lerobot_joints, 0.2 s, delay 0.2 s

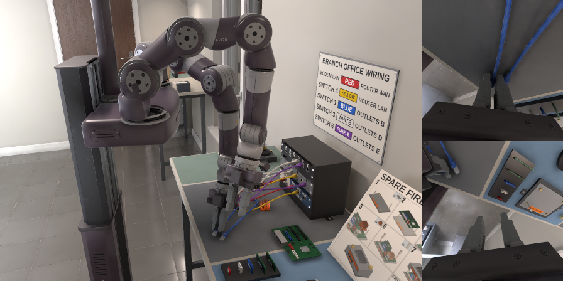R joints 2 51 25 109 120 -19 11, 301 -261 182, -25 -27 -93, 73 -68 -1, 32. L joints -45 86 15 78 -84 -21 4, 263 -129 28, -21 -30 -93, 82 -58 0, 12. Torso joints 984. Base. Camera 173 -1091 735, 7 92 -38, 100 -8 -2
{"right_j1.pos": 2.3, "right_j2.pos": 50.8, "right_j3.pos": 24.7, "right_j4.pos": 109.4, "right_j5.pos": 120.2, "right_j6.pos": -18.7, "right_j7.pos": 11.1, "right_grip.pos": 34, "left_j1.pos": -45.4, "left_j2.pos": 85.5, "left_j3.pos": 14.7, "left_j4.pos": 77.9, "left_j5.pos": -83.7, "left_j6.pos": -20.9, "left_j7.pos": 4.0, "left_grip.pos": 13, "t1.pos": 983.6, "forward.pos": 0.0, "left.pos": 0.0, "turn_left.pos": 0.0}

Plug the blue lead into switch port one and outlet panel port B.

{"right_j1.pos": 2.2, "right_j2.pos": 50.8, "right_j3.pos": 24.7, "right_j4.pos": 109.5, "right_j5.pos": 120.3, "right_j6.pos": -18.7, "right_j7.pos": 11.2, "right_grip.pos": 34, "left_j1.pos": -44.3, "left_j2.pos": 81.5, "left_j3.pos": 23.3, "left_j4.pos": 76.3, "left_j5.pos": -73.1, "left_j6.pos": -23.3, "left_j7.pos": -12.4, "left_grip.pos": 0, "t1.pos": 983.6, "forward.pos": 0.1, "left.pos": -0.1, "turn_left.pos": 0.0}
